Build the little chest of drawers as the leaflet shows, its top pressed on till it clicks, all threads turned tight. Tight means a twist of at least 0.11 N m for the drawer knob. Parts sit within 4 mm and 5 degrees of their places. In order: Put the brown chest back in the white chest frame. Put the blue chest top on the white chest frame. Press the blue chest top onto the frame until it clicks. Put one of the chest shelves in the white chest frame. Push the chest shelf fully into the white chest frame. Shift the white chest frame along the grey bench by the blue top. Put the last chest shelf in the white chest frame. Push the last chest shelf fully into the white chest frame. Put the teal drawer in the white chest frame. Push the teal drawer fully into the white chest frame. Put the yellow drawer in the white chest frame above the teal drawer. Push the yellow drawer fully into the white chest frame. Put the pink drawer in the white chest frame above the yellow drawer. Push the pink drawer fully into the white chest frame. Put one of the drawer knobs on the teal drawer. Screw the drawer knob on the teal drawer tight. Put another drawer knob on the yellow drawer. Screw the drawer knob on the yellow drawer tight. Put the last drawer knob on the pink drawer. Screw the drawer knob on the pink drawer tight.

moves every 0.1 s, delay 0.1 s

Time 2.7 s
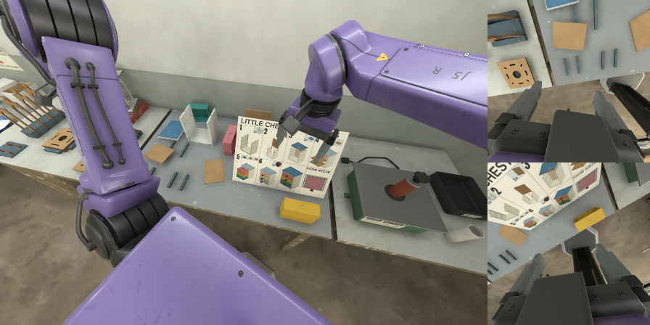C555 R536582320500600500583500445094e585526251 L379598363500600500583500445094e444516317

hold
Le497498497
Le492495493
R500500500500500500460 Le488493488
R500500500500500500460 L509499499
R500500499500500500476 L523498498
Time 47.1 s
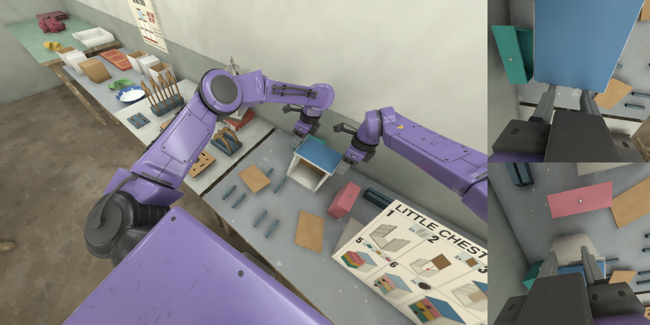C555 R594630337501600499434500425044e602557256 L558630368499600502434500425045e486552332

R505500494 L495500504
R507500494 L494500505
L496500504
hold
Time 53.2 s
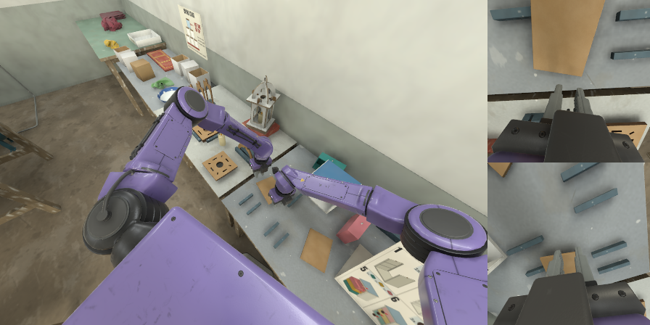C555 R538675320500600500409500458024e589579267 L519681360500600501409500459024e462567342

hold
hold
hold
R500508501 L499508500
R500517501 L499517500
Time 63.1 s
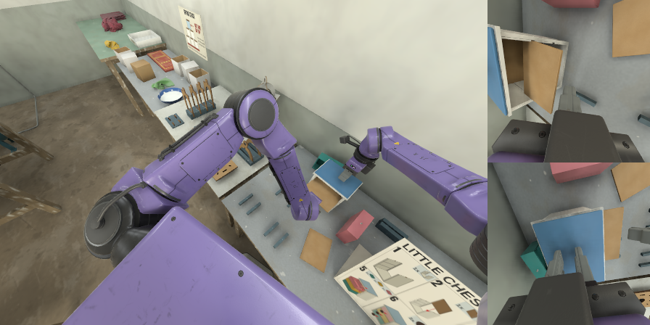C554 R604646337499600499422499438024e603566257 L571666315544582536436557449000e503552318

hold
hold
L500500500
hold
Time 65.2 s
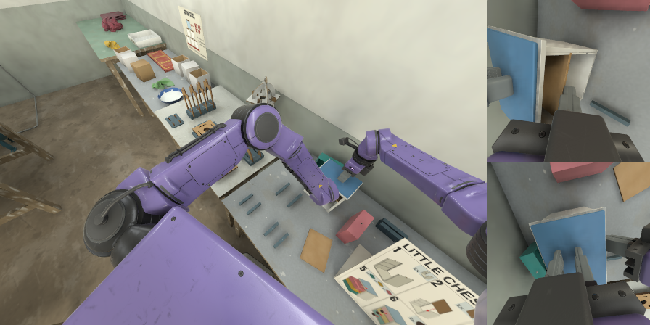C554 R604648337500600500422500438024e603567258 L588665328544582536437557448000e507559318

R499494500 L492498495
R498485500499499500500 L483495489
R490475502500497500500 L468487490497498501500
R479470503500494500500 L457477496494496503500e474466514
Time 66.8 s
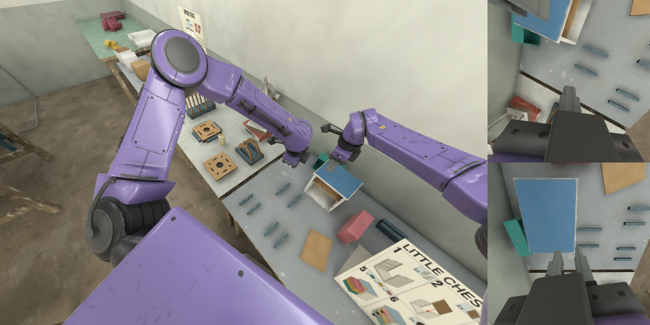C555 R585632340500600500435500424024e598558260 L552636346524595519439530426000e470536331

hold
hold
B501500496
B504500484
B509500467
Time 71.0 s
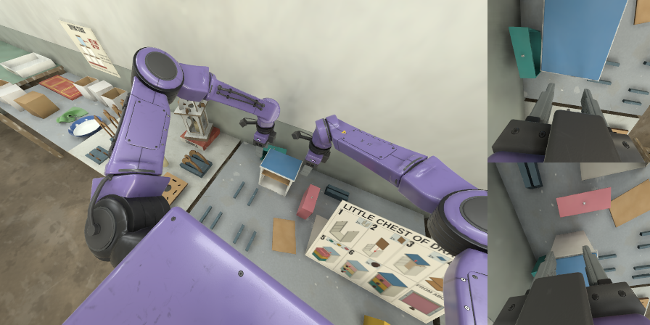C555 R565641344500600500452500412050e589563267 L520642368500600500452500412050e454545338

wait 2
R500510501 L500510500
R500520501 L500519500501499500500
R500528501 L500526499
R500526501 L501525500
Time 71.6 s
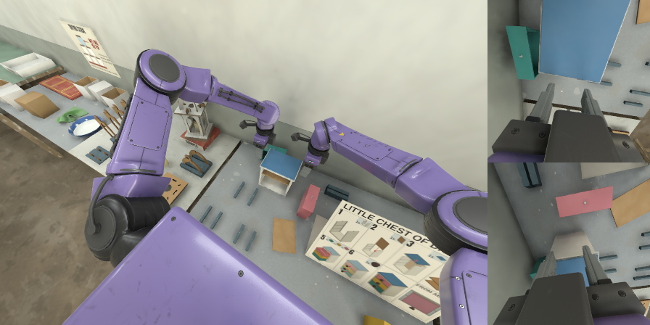C555 R565645344500600500452500412050e589564267 L520646368500600500452500412050e455546339

R498518502 L503518499
R496509503 L505509497500500500500
R493502503 L506502496
R493500503 L506499495
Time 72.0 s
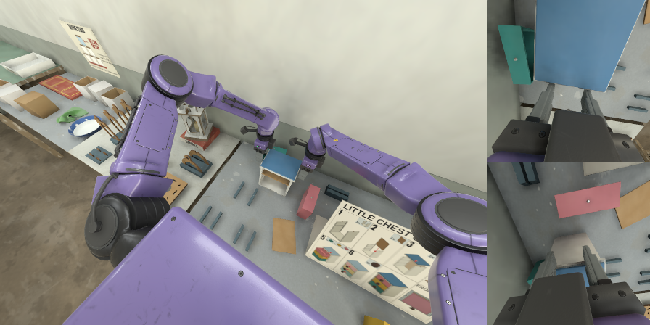C555 R564651345500600500452500412050e587569268 L521651367500600500453500412050e457548339

R495499502 L505499497
R495498502 L505498497
R495493502 L505493497e497500500
R495486502 L505486497
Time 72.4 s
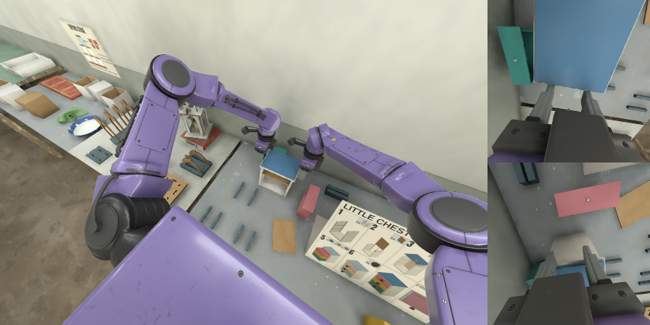C555 R564651345501600499452500412050e586569269 L522651367499600501453500412050e459548339

R495476502 L505476497
R494469501 L504469496
R494468500 L504469495
R495472501 L504473496
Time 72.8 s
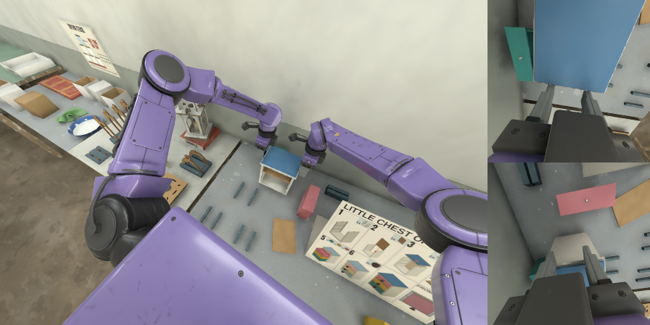C555 R564644345501600499452500412050e586566268 L522645367498600501453500412050e457546338

R495482501 L505482496
R495490502 L505489497
hold
hold
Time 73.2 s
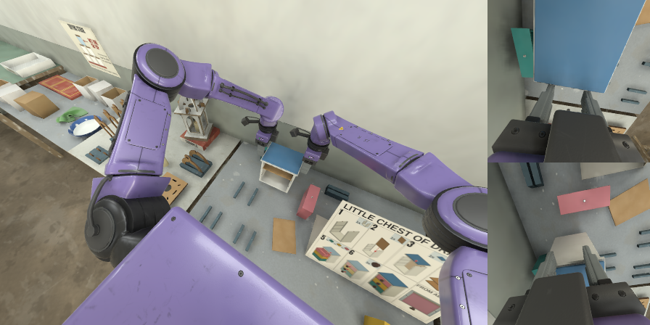C555 R564639345501600499453500412050e586562268 L522640367498600501453500412050e455543337

hold
hold
hold
B499500500
B497500500
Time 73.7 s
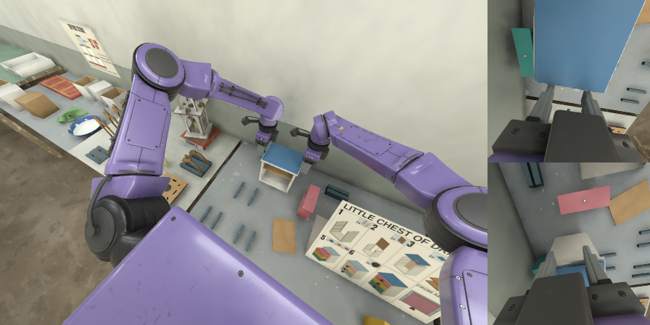C555 R564639345501600499453500412050e586562268 L522639367498600501453500412050e455543337

B496500500
B495500500
B495500500
B493500500
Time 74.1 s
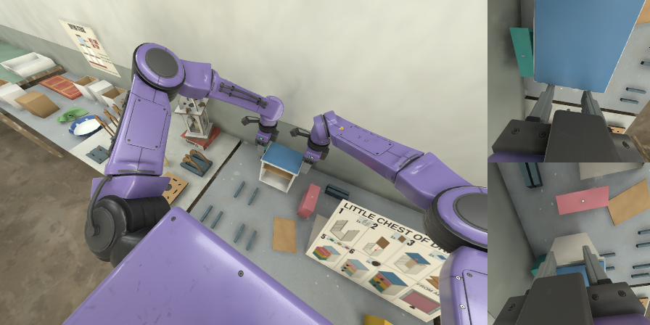C555 R564639345501600499453500412050e586562268 L522639367498600501453500412050e455543337

B493500501
B492500501
B491500501
B490500500
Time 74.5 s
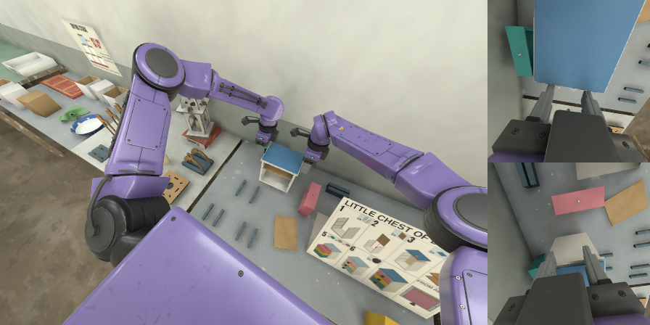C555 R564639345501600499453500412050e586562267 L522639367498600501453500412050e455543337

B490500500
B490500500
B489500500
B488500500
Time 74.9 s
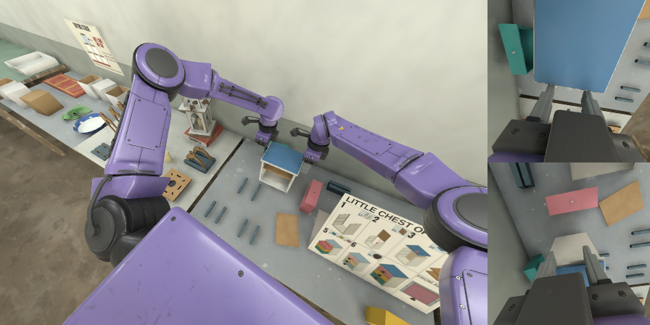C555 R564639345501600499453500412050e586562268 L522639367498600501453500412050e455543337

B488500500
B488500500
B489500500
B489500500
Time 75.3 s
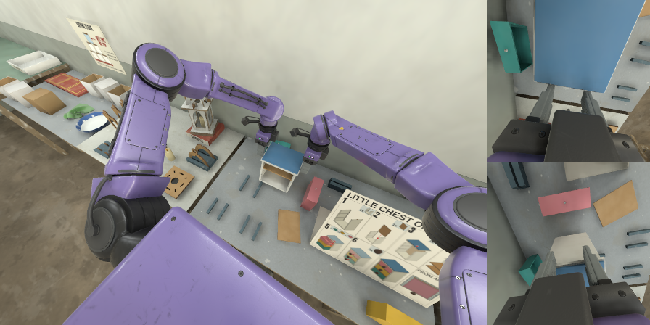C555 R564639345501600499453500412050e587562268 L522639367498600501453500412050e455543337

B489500500
B488500500
B489500500
B490500501
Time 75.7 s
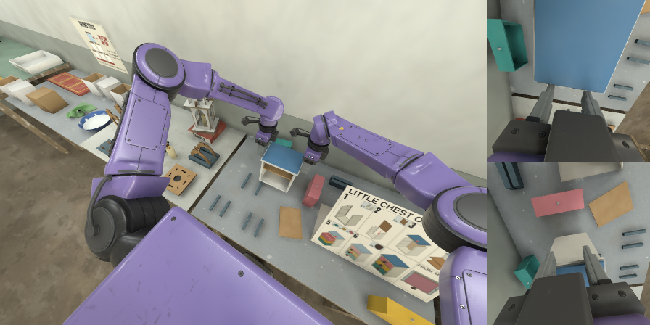C555 R564639345501600499453500412050e586562267 L521639367498600501453500412050e455543337

B491500501
B491500500
L505498497 B491500500
B492500500
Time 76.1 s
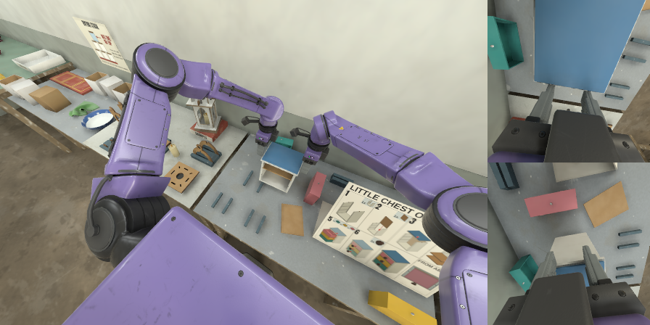C555 R564639345501600499453500412050e586562267 L522639367498600501453500412050e455543337

B493500500
B495500500
B496500500
B496500500
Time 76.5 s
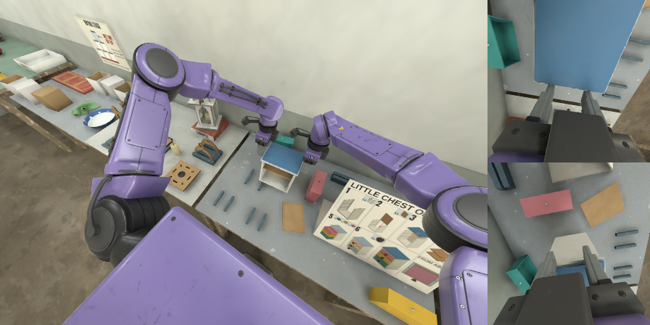C555 R564639345501600499453500412050e587562268 L522639367498600501453500412050e456543337

hold
hold
B499500500
hold
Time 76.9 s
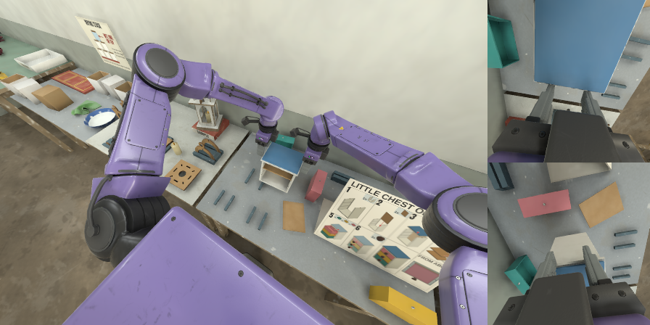C555 R564639345501600499453500412050e587562268 L522639367498600501453500412050e456543337

B498500500
B497500500
B495500500
B494500500
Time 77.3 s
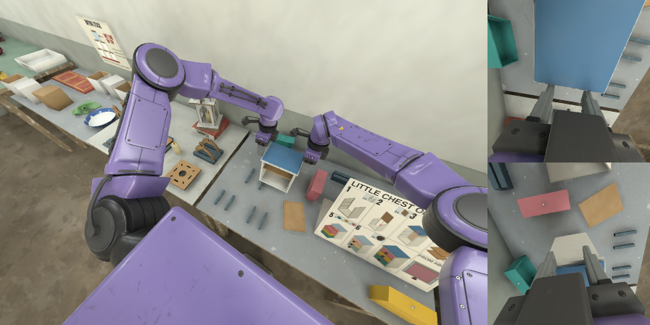C555 R564639345501600499453500412050e586562267 L521640367498600501453500412050e455543337

B493500500
B492500500
B491500500
B490500500
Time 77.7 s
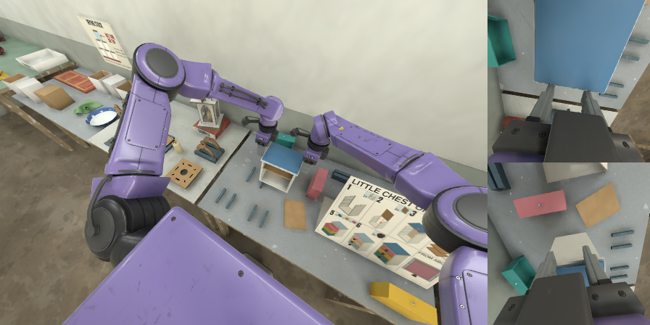C555 R564639345501600499453500412050e586562268 L522640367498600501453500412050e455543337

B489500500
B489500500
B489500500
B489500501
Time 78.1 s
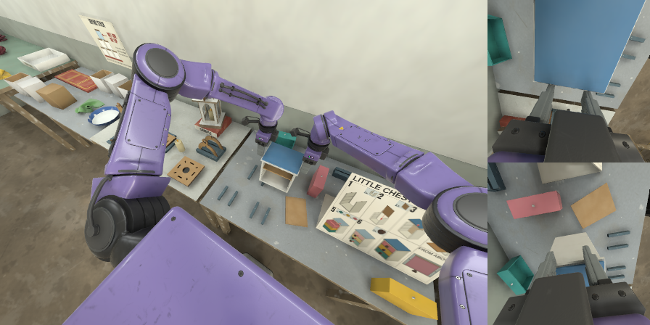C555 R564639345501600499453500412050e586562268 L522640367498600501453500412050e455543337

B489500501
B489500500
B489500500
B489500500
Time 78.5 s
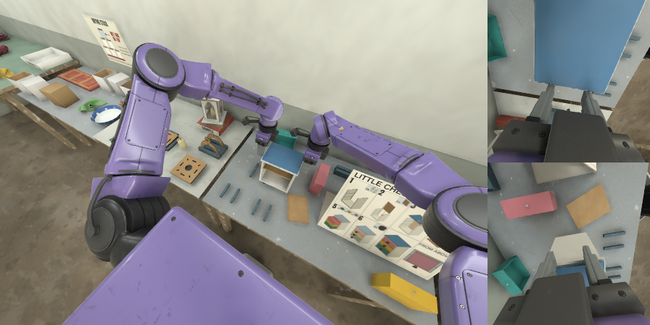C555 R564639345501600499453500412050e586562267 L522640367498600501453500412050e455543337

B490500500
B491500500
B492500500
B493500500
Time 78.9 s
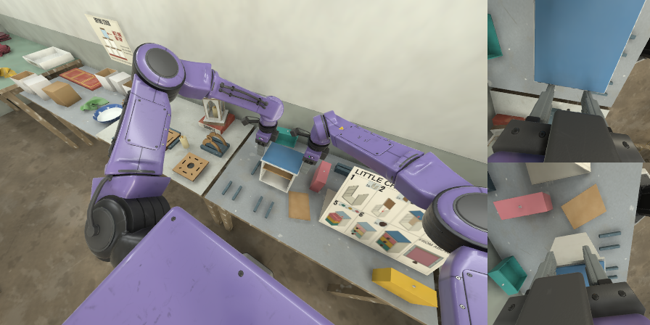C555 R564639345501600499453500412050e587562268 L522639367498600501453500412050e455543337

B494500500
B495500500
B496500500
hold
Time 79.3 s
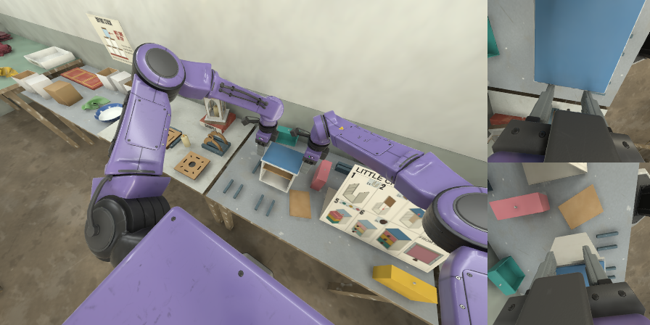C555 R564639345501600499453500412050e586562268 L522640367498600501453500412050e455543337

hold
hold
R497496490 L507496485
R499493477 L509493472
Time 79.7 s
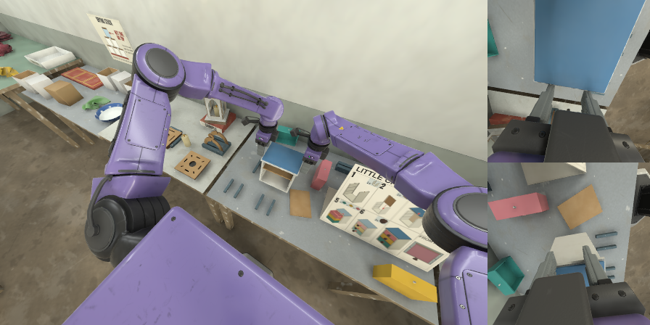C555 R564639345501600499453500412050e586562268 L522640367498600501453500412050e455543337

R502490459 L512491454
R504489447 L514489443
R507489440 L517489435
R510491438 L520490434499501498500e512481488
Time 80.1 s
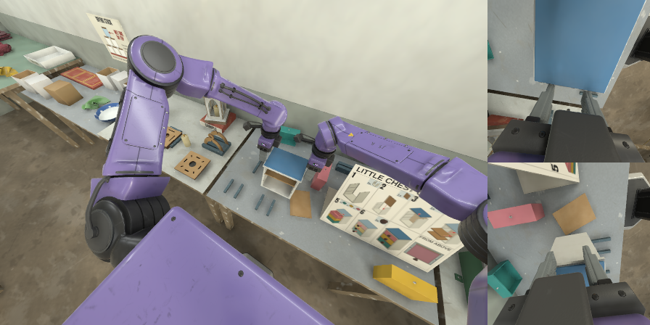C555 R566638334502600500453500412050e596557261 L524638356498600501453500412050e456538334

R514493439 L524493434e519484488
R517496440 L527496435e525487488
R522498441 L532499437e533490486
R526501443 L536501439e538493485
